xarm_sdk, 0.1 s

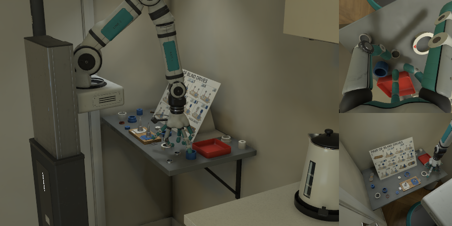R 384 -159 44, 0 1 -100, 99 16 0, 40, tips 0 -28 132, 112 -36 130, 16 23 132, -16 23 132, -113 -37 129. Base. Camera -678 -1673 792, 53 79 -31, 83 -56 -1
arm.set_servo_cartesian([383.6, -158.9, 44.4, -180.0, -0.3, 99.5])
arm.set_gripper_position(213)
arm.move_thumb(0.0, -27.6, 132.2)
arm.move_index(111.7, -36.1, 130.4)
arm.move_middle(15.9, 22.6, 132.1)
arm.move_ring(-16.5, 22.8, 132.3)
arm.move_little(-112.6, -36.8, 129.1)
base.move(0.0, 0.0, 0.0)

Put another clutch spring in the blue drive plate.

arm.set_servo_cartesian([383.1, -159.1, 27.7, -180.3, 0.0, 100.0])
arm.move_index(112.8, -36.6, 129.2)
arm.move_middle(15.9, 22.7, 132.1)
arm.move_ring(-16.8, 22.1, 132.2)
arm.move_little(-113.1, -37.1, 129.6)
base.move(-0.1, -0.2, 0.0)
